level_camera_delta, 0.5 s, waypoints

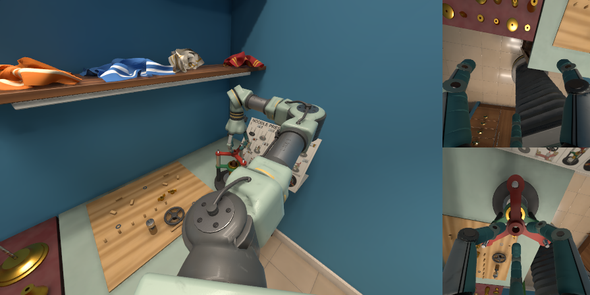R 67 396 629, 0 100 0, 45 0 -89, 42, tips 0 -29 146, 25 14 146, -25 15 146. L -423 309 -20, 0 100 0, 10 0 99, 142, tips 0 82 147, 71 -41 147, -71 -41 147. Base. Head -84 32. Camera 634, 0 53 85, 100 0 0

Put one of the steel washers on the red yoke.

R500497500500500500511t500492503i507504503m493504503 L500500500 B500500500
